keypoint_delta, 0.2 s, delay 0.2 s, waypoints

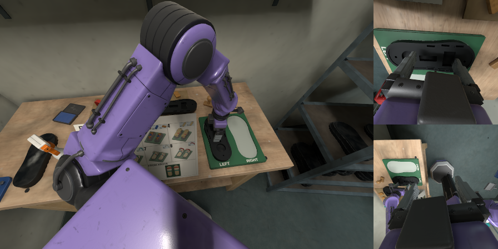R 422 201 89, -1 100 0, 30 0 -95, 94. L 140 578 366, 0 100 1, -1 -1 100, 94. Base. Head 34 55. Camera 650, 0 82 57, 100 0 0

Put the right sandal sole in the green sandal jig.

R499500501500499500500499500 L451485545537500493459499506 B500500499 E497496
